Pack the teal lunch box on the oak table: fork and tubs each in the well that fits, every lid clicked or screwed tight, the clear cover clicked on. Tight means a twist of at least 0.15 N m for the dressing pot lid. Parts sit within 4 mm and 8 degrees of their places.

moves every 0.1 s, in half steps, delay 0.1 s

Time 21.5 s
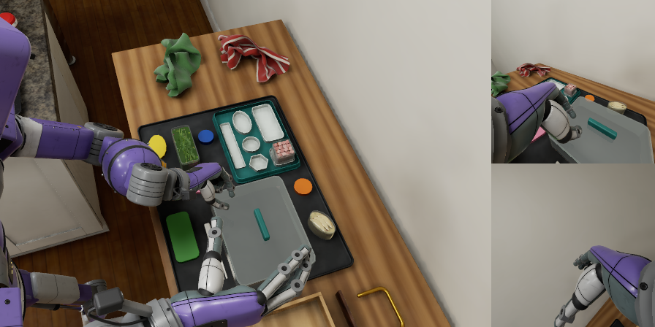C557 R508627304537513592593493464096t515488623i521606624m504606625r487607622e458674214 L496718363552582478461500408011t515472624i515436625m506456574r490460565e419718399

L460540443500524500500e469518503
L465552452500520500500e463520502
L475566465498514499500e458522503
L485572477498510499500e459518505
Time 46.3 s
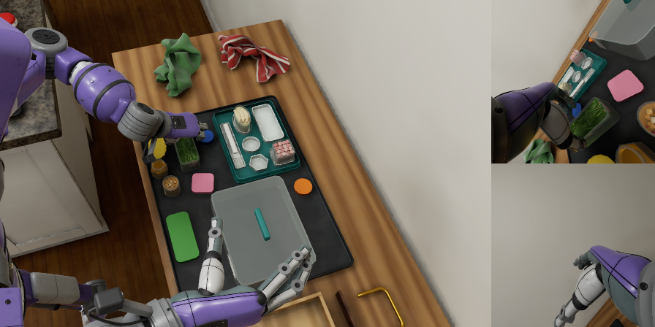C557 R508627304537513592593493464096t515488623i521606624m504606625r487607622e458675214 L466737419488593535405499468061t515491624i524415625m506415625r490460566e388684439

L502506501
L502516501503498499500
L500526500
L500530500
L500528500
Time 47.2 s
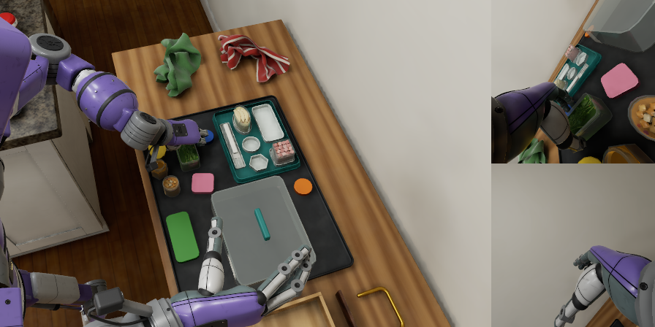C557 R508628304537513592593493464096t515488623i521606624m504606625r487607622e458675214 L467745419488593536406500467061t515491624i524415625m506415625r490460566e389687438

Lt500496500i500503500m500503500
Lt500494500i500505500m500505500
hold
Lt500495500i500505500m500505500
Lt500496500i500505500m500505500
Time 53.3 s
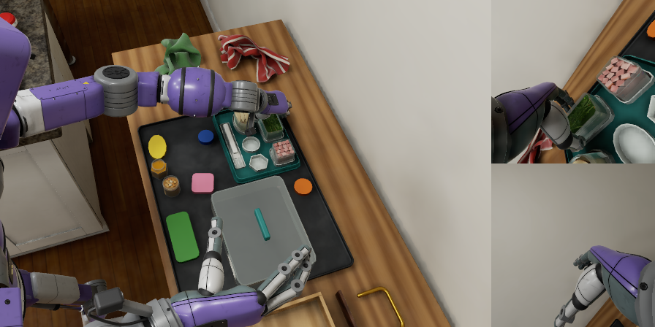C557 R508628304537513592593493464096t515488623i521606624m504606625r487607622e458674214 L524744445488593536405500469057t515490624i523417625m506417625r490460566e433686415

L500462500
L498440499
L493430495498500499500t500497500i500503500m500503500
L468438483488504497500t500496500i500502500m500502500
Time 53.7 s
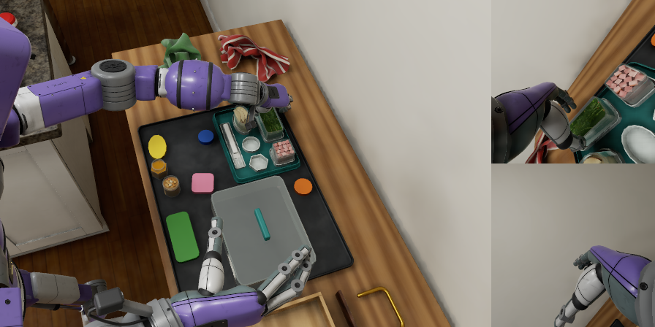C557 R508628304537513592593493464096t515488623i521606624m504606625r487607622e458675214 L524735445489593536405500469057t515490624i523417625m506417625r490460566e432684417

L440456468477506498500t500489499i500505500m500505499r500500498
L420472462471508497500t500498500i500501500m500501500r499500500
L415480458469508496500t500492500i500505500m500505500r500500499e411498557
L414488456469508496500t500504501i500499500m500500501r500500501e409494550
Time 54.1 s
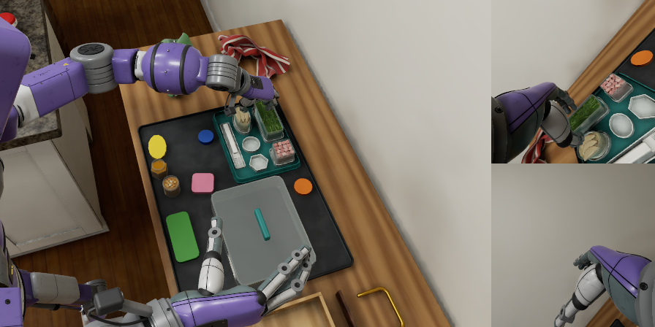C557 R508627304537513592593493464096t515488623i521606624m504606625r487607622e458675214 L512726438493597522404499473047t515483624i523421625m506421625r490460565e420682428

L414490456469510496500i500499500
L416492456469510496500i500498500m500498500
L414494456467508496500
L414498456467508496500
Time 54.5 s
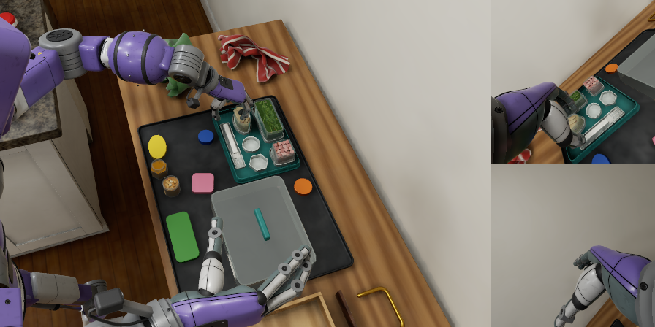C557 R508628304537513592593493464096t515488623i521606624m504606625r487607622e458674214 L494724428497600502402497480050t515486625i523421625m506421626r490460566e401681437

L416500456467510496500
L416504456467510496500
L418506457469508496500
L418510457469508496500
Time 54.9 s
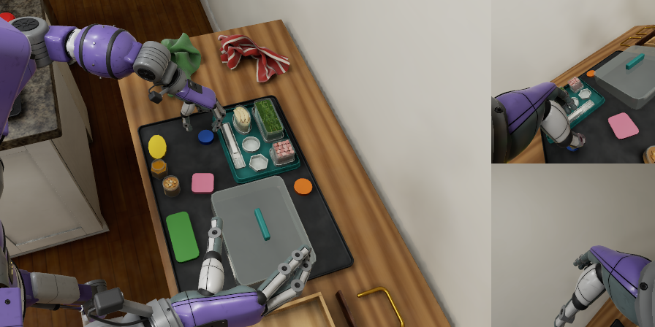C557 R508628304537513592593493464096t515488623i521606624m504606625r487607622e458674214 L477724418500598481401497487050t515486625i523421625m506421625r490460566e382678442

L418514457467508496500
L418522457468508494500
L422528459470508495500
L432538465474508496500
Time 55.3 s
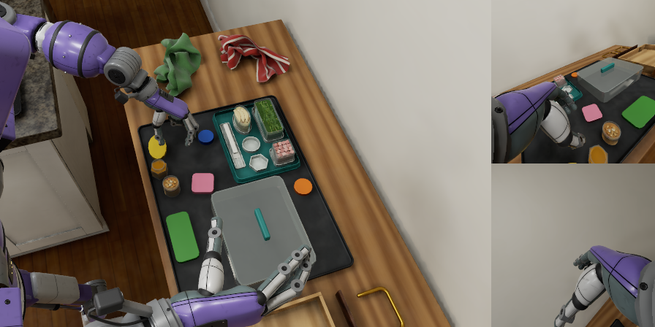C557 R508627304537513592593493464096t515488623i521606624m504606625r487607622e458674214 L458728407501591458400499495050t515486625i523421625m506421625r490460566e362666442

L448544473480506496500
L468544483487504499500
L483536493
L493522497497500501500
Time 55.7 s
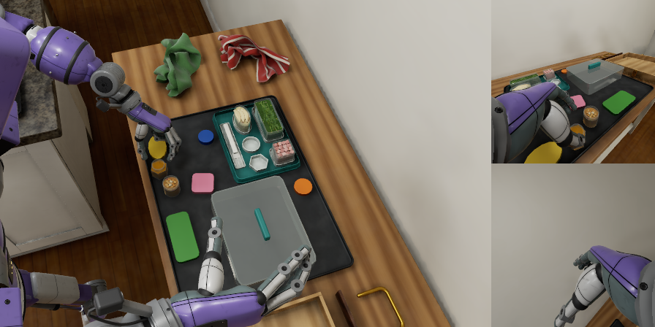C557 R508628304537513592593493464096t515488623i521606624m504606625r487607622e458674214 L450735403501586450400500498050t515486625i523421625m506421625r490460566e359664441

L498510499
hold
hold
L501508503
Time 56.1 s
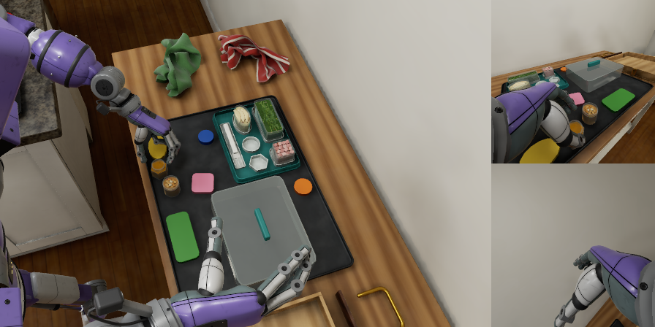C557 R508628304537513592593493464096t515488623i521606624m504606625r487607622e458674214 L450737403501586449400500498050t515486625i523421625m506421625r490460566e360665441

L501518503
L500532500
L501540498
L500542500
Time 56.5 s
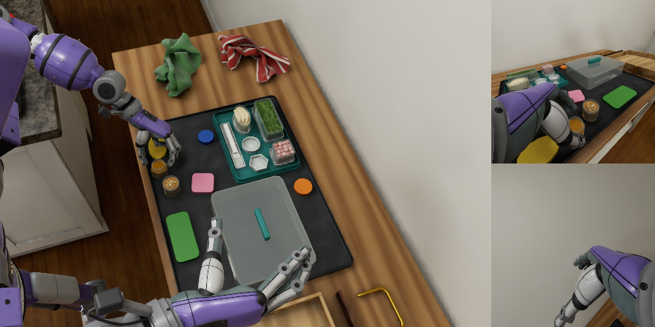C557 R508628304537513592593493464096t515488623i521606624m504606625r487607622e458674214 L450742403501586449400500498050t515486625i523421625m506421625r490460566e361667441

L500534500
L499520502
hold
hold
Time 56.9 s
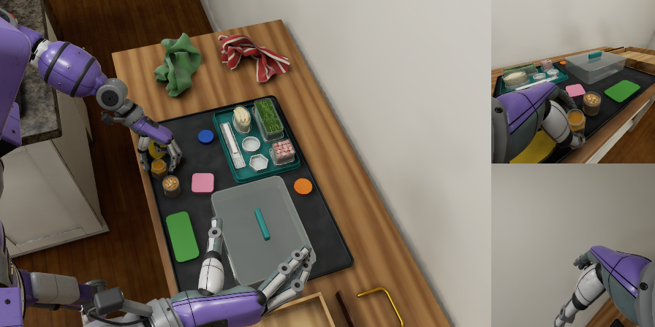C557 R508627304537513592593493464096t515488623i521606624m504606625r487607622e458674214 L450748403501586449400500498050t515486625i523421625m506421625r490460566e362671441

Lt500496500i500503500m500503500
Lt500494500i500505500m500505500
Lt500494500i500505500m500505500
Lt500495500i500505500m500505500
Lt500495500i500505500m500505500
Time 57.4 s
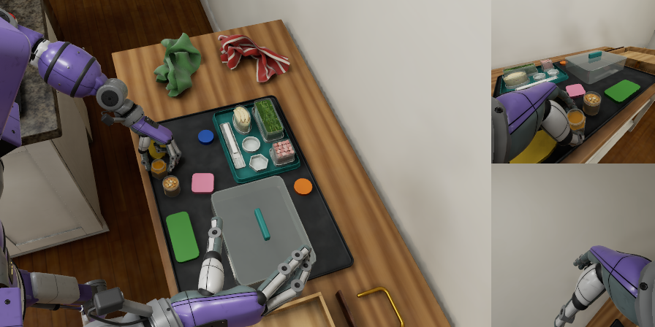C557 R508628304537513592593493464096t515488623i521606624m504606625r487607622e458674214 L450748403501586449400500498039t515480625i523426625m506426625r490460566e362671441

Lt500495500i500505500m500505500
Lt500496499i500501500m500502499
Lt501488497i500504499m500504498r500500498
Lt501480495i499508498m500508497r500500497
Lt501479495i499510498m500510497
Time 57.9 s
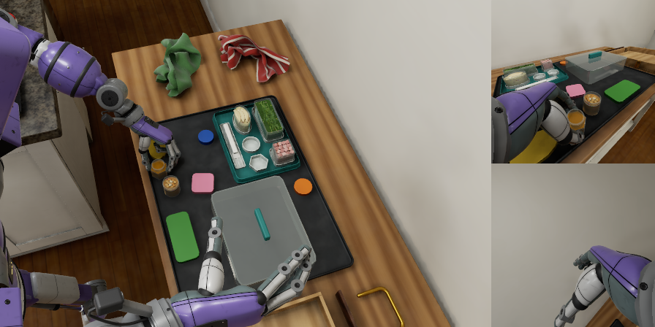C557 R508628304537513592593493464096t515488623i521606624m504606625r487607622e458674214 L450748403501586449400500498036t515478624i524427626m506427625r490460565e362671441

Li499511498m499511497r500500497
Lt502480495r500500497
hold
Lr500500497
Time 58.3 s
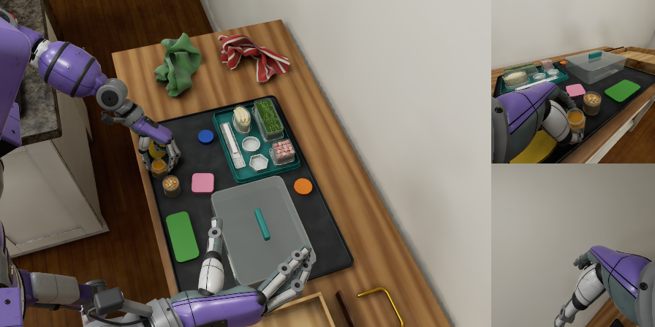C557 R508628304537513592593493464096t515488623i521606624m504606625r487607622e458674214 L450748403501586449400500498035t515478624i524428625m506428625r490460562e362671441

hold
L504498500m500510497r500499497
L521486502500492500500
L543474506500484500500
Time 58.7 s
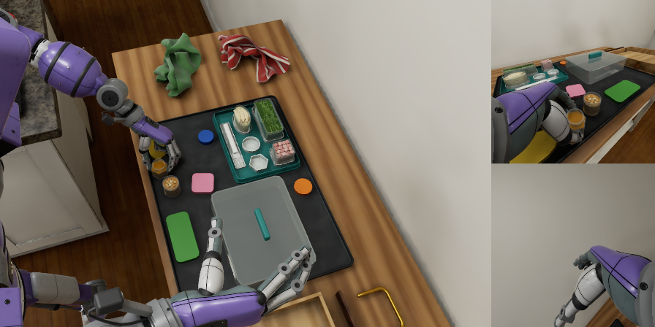C557 R508628304537513592593493464096t515488623i521606624m504606625r487607622e458674214 L452747403502586449400500496035t515478624i524428625m506428625r490459558e363671441

L571468511500474500500r500499499
L594470513500466500500e544530502
L604474513501460498500
L611476513501458498500r500499499
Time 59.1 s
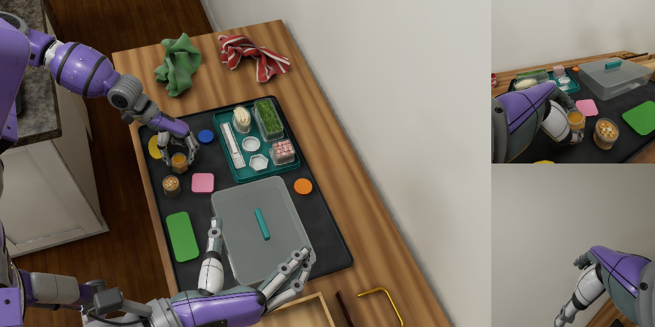C557 R508628304537513592593493464096t515488623i521606624m504606625r487607622e458674214 L467742405511586450403499478035t515478624i524428625m506428625r490458557e368675442

L609480513499458497500
L611482513499458497500
L606488514501460498500
L607494512500458500500
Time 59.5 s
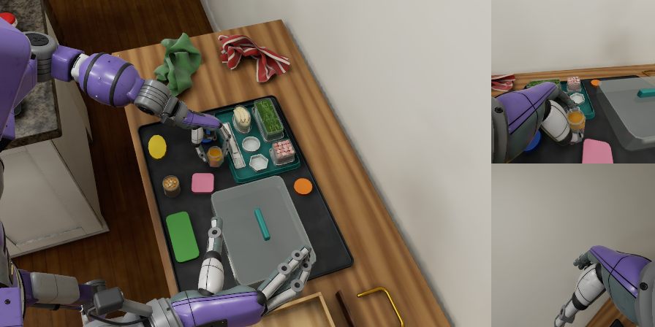C557 R508627304537513592593493464096t515488623i521606624m504606625r487607622e458674214 L493737408528585456415500448035t515478624i524428626m506428625r490457556e386689438

L605500511500458500500
L600508509500462500500
L579518507503470499500e575530456
L552526505503480499500
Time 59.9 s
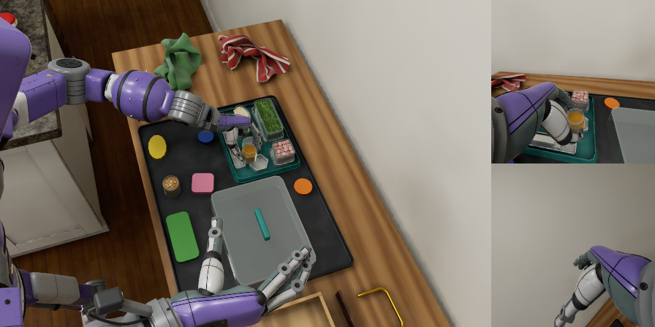C557 R508628304537513592593493464096t515488623i521606624m504606625r487607622e458674214 L512738411537585463430500429035t515478624i524428626m506428625r490457556e401697431

L525520503502490501500
L506512500500496500500
hold
hold
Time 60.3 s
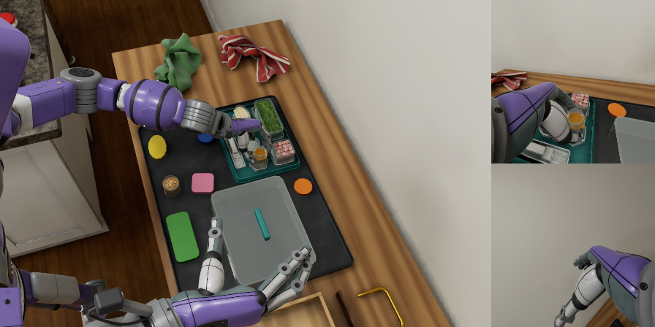C557 R508628304537513592593493464096t515488623i521606624m504606625r487607622e458674214 L517741411540585466435501424035t515478624i524428626m506428625r490457556e407700426

L500506500
L499512502503500499500
L497518501
L498522499
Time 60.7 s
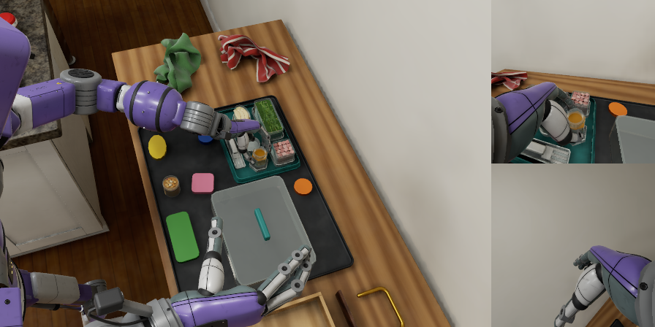C557 R508628304537513592593493464096t515488623i521606624m504606625r487607622e458674214 L517743411540585467435502424035t515478624i524428626m506428625r490457556e407701426

L500522500
L500518500t502485497i499508498m500508498
Lt501495499i500503499m500503499
Lt500501500i500499500m500499500
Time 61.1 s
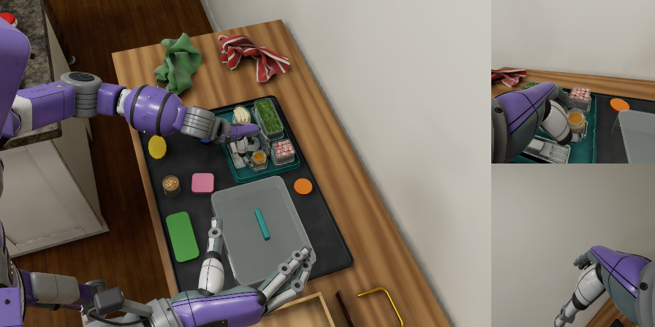C557 R508628304537513592593493464096t515488623i521606624m504606625r487607622e458674214 L517747411541585467435502424035t516478624i524428625m506428625r490457556e407702425

Lt499501500i500499500
Lt499502500i500498500m500498500
Lt499502500i500498500m500498500
Lt500504500i500496500m500496500
Lt500503500i500497500m500497500r500501502
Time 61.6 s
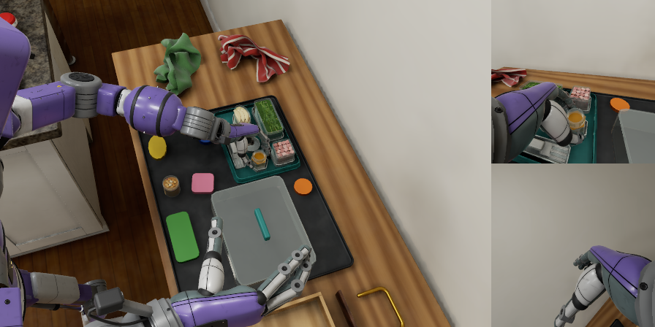C557 R508628304537513592593493464096t515488623i521606624m504606625r487607622e458674214 L516747411540585467435502424042t515482625i524425625m506424625r490457556e407702425

Lm500499500r500501505
Lr500501505
Lr500501506
Lr500501505
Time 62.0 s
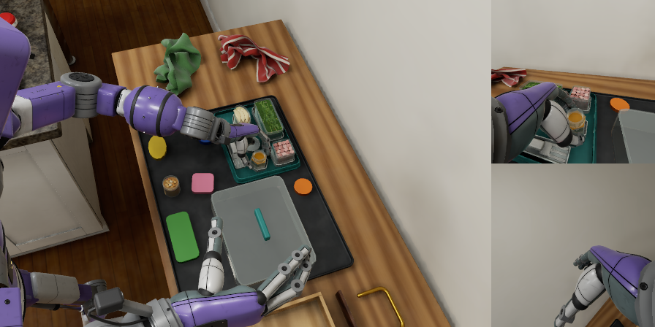C557 R508628304537513592593493464096t515488623i521606624m504606625r487607622e458674214 L516747411540585467435502424045t515483624i524423625m506423625r490458561e407702425

Li500501500r500501504
hold
Lr500500501
L500498500r500500501
L500482500
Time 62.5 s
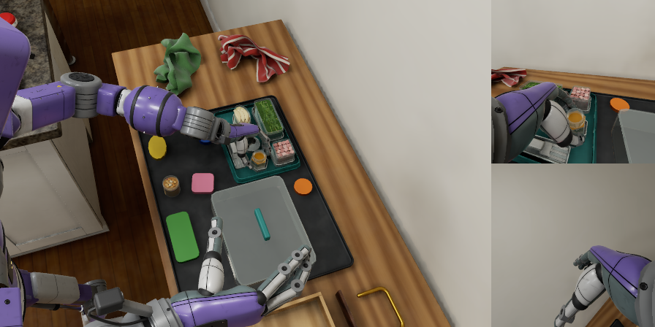C557 R508628304537513592593493464096t515488623i521606624m504606625r487607622e458674214 L516747411540585467435502424045t515484624i524423625m506423625r490459565e407702425

L500460500
L494440498499502502500
L487426495499508502500t500502500i500497500m500497500e494464528
L471420491500516500500t500503500i500496500m500496500e478456534
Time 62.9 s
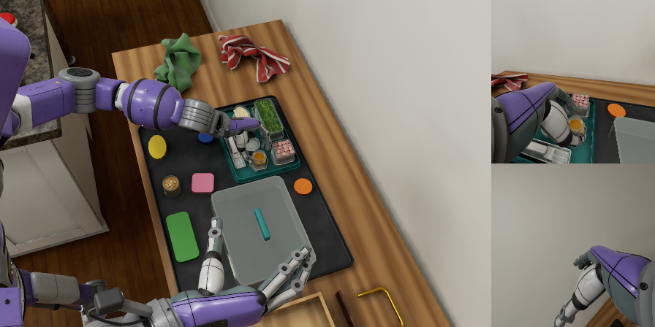C557 R508628304537513592593493464096t515488623i521606624m504606625r487607622e458674214 L516738411540586467434502425045t515484624i524423625m506423625r490459566e407700426

L455424482500524500500e464458537
L444438478499528502500e454460536
L436456477499532502500
L434470476497536501500
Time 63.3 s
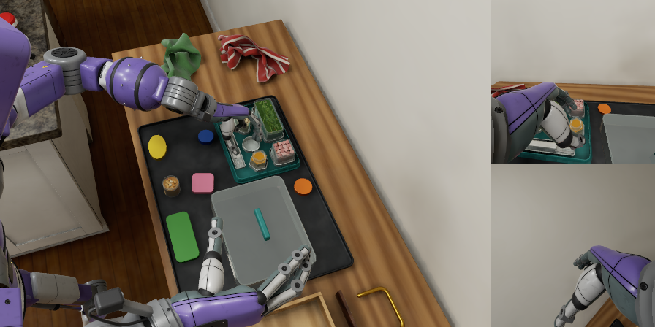C557 R508627304537513592593493464096t515488623i521606624m504606625r487607622e458674214 L504722407532586460421502439052t515486624i524420625m506419625r490459566e397690435

L430484475497536501500
L431494473499536502500
L433500474499536502500
L433506474497536501500
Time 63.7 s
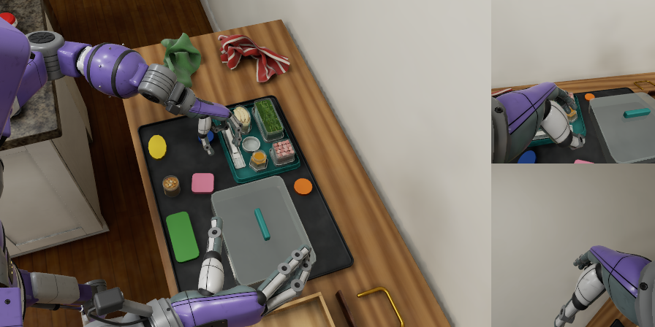C557 R508628304537513592593493464096t515488623i521606624m504606625r487607622e458674214 L489720401521586453408501461052t515486624i524420625m506419625r490459566e386684440

L433512474497534501500
L433518474499534502500
L433522474499536502500
L433530474499536502500
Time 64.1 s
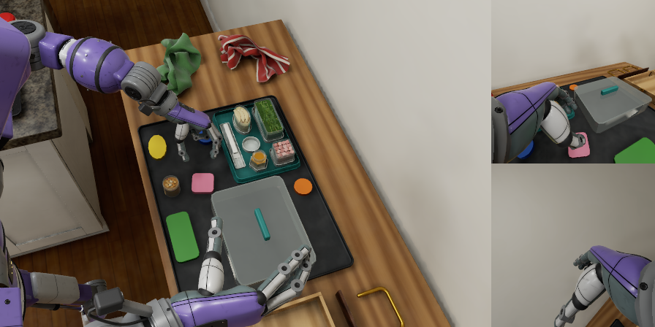C557 R508628304537513592593493464096t515488623i521606624m504606625r487607622e458674214 L475724395508586450401500485052t515486624i524420625m506419625r490459566e376679441

L435536474497534501500
L442542477497530501500
L450548480500526500500
L466546487500518500500
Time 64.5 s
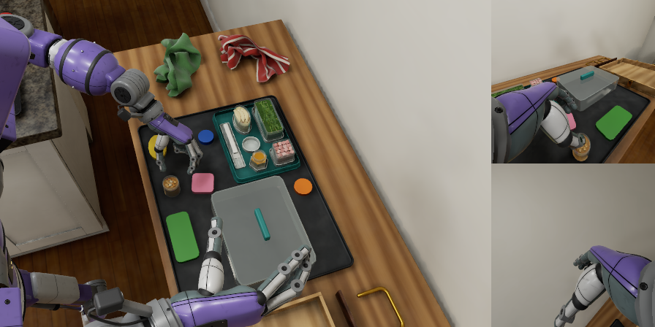C557 R508628304537513592593493464096t515488623i521606624m504606625r487607622e458674214 L463731391497586448400500505052t515486624i524420625m506419625r490459566e371677442

L481538493499510502500
L493524497
hold
hold
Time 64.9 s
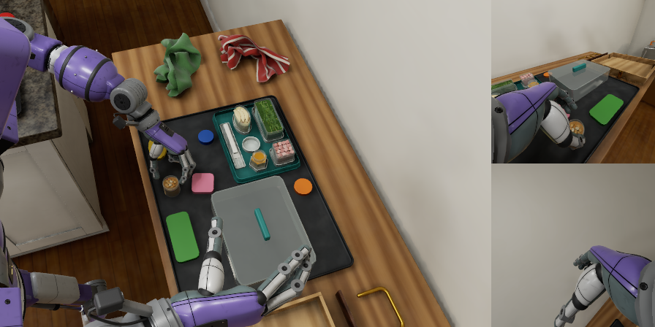C557 R508628304537513592593493464096t515488623i521606624m504606625r487607622e458674214 L460737390494586449401499511052t515486624i524420625m506419625r490459566e370678441

hold
L500508500501500498500
L499516502
L499526502
L500530500
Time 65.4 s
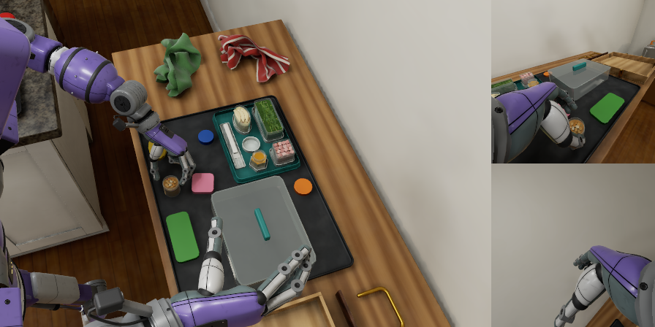C557 R508628304537513592593493464096t515488623i521606624m504606625r487607622e458674214 L460739390494586449401500511052t515486624i524420625m506419625r490459566e370679441

L501530498
L500524500e506504500
L500514500
hold
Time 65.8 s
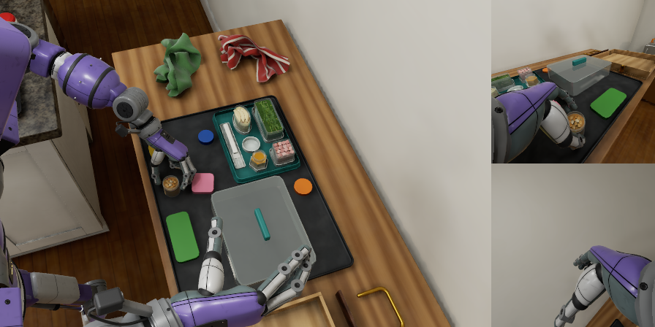C557 R508628304537513592593493464096t515488623i521606624m504606625r487607622e458674214 L460745390494586449401500511052t515486624i524420625m506419625r490459566e371681441

L500500500
Lt500494500i500505500m500505500
hold
Li500505500m500505500
Lt500496500i500505500m500505500
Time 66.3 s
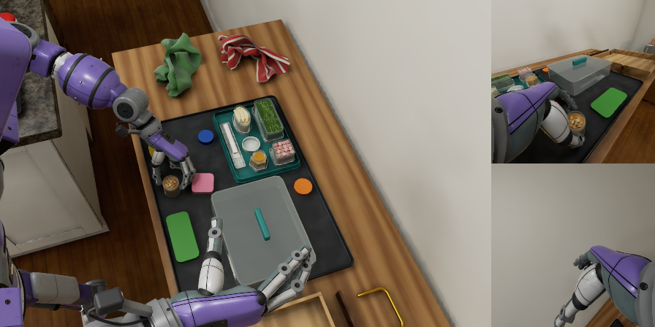C557 R508627304537513592593493464096t515488623i521606624m504606625r487607622e458675214 L460745390494586449401500511044t515482625i524423625m506423625r490459566e372681441

Lt500496500i500505500m500505500
Lt500496500i500505500m500505500
Lt500497499i499502499m500502499
Lt501489498i499504499m500504498r500500498
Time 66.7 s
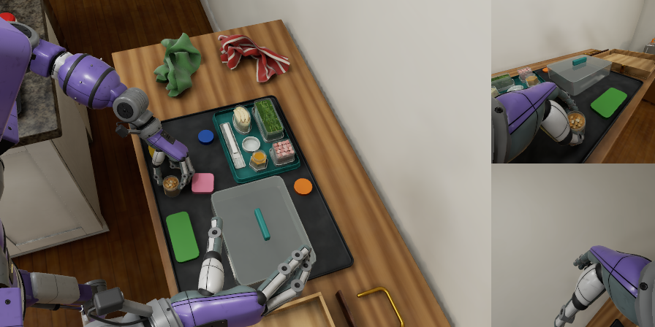C557 R508628304537513592593493464096t515488623i521606624m504606625r487607622e458675214 L460745390494586449401500511038t515481625i524428626m506427626r490459566e372681441

Lt501481495i499508498m500508497r500500497
Lt502479495i499509498m500509497
Li499510498m500510497r500500497
Lr500500497
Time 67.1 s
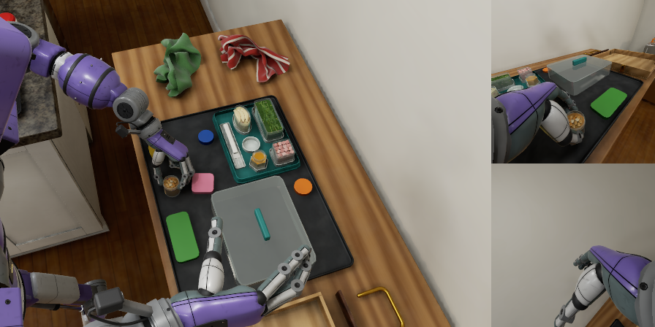C557 R508628304537513592593493464096t515488623i521606624m504606625r487607622e458675214 L460745390494586449401500511036t515478624i524428625m506427625r490459563e372681441

hold
Lr500500497
hold
L505490504
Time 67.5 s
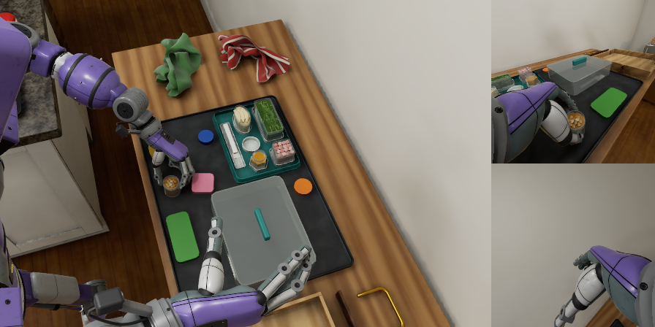C557 R508628304537513592593493464096t515488623i521606624m504606625r487607622e458675214 L460745390494586449401500511036t515479624i524428625m507427625r490459560e372681441

L513474510500494500500r500499498
L530464522501486498500
L550466537503476499500
L566472550502468501500r500499498
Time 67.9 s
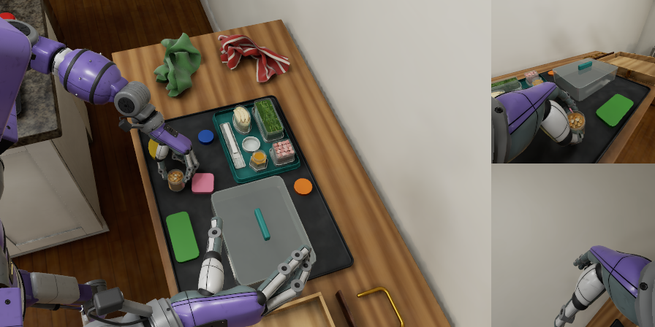C557 R508627304537513592593493464096t515488623i521606624m504606625r487607622e458675214 L466739394499586449400500502036t515479624i524428625m507427625r490458557e373680441

L575476555500464500500
L575482555500464500500
L574486553502464501500
L574488553503464499500
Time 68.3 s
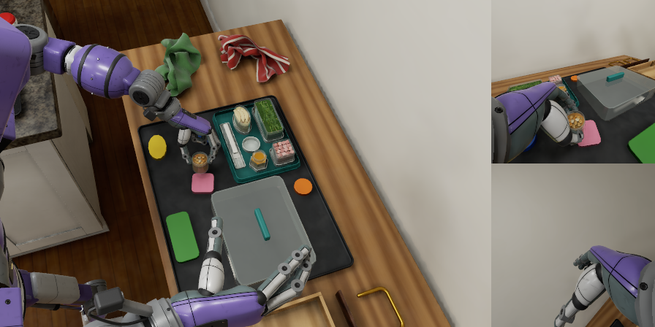C557 R508628304537513592593493464096t515488623i521606624m504606625r487607622e458675214 L482735405511586451403499476036t515479624i524428625m507427625r490458556e380684440

L574490553503464499500
L574494553502464501500
L574496553502464501500
L574502553503464499500e557520481
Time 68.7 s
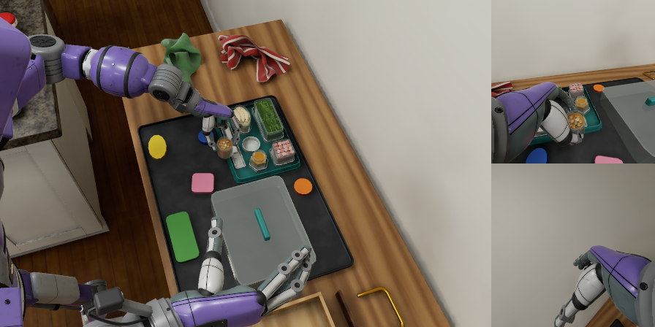C557 R508628304537513592593493464096t515488623i521606624m504606625r487607622e458675214 L498734416523587455412499453036t515479624i524428625m507427625r490458556e390689438

L572508552503464499500e560518478
L559516542503470499500
L540526529502480501500
L524524516503488499500
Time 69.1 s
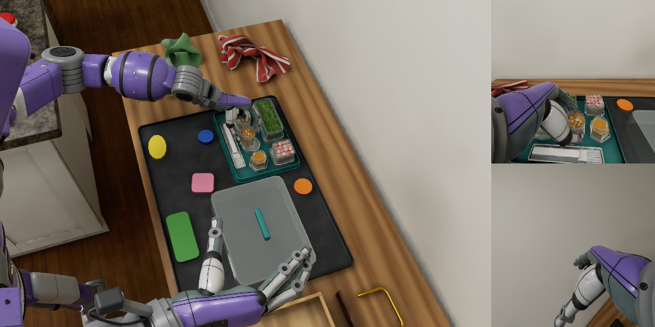C557 R508628304537513592593493464096t515488623i521606624m504606625r487607622e458674214 L510736425531587461423500437036t515479624i524428625m507427625r490458556e399691434

hold
hold
hold
hold
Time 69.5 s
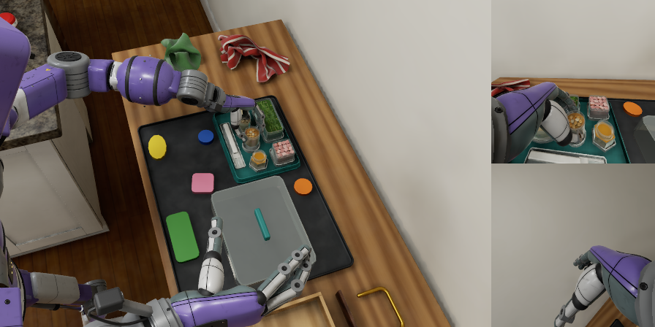C557 R508627304537513592593493464096t515488623i521606624m504606625r487607622e458674214 L512738426533587463425501434036t515479624i524428625m507427625r490458556e402693432

L499506502
L501512503501500503500
L499518502
L500520500
L500522500
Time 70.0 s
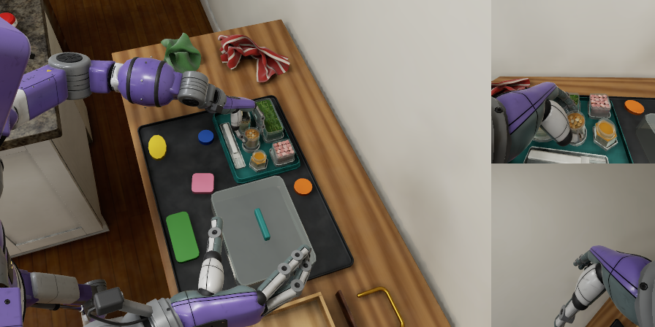C557 R508628304537513592593493464096t515488623i521606624m504606625r487607622e458674214 L512740426532587464425500434036t515479624i524428625m507427625r490458556e402694432

L500520500t501485497i499508499m499508498r500499500
L500512500t500495499i500503499m500503499r500499500
Lt500501500i500499500m500499500r500501500
Lt500501500i500498500r500501500
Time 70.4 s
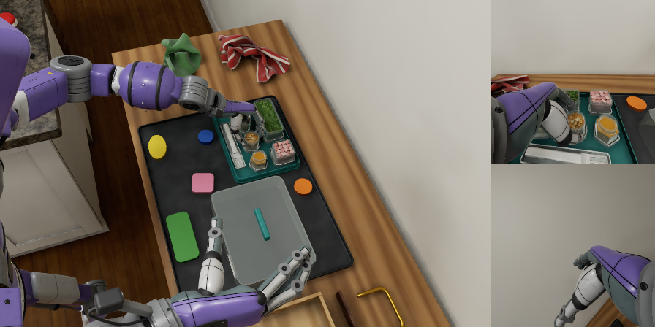C557 R508628304537513592593493464096t515488623i521606624m504606625r487607622e458674214 L512744426532587464425500434036t515479624i524428625m506427625r490457556e402695431

Lt500501500i500498500m500498500
Lt500502500i500498500m500497500
Lt500503500i500497500m500496500
Lm500498500
Lt500502500m500499500r500501504
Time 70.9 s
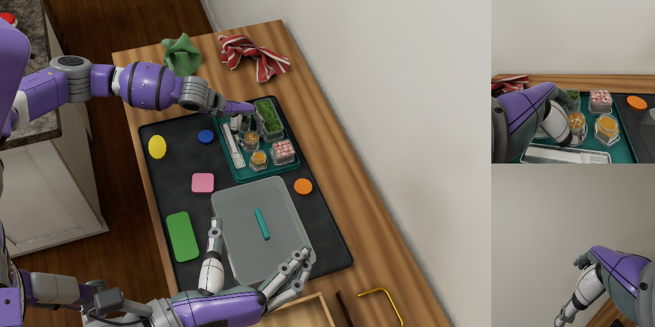C557 R508628304537513592593493464096t515488623i521606624m504606625r487607622e458674214 L512744426532587464425500434045t515483624i524424625m507422625r490458556e402696431

Li500499500r500502506
Lr500502506
Lr500501506
hold
